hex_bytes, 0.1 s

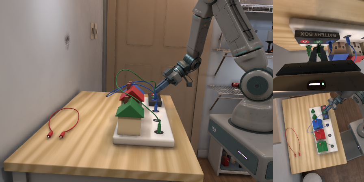R 111 260 1084, -75 64 -18, 23 0 -97, 12. Base. Camera 352, 1 24 97, 100 -5 0

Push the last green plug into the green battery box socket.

81F80081B800800800FFF800800800
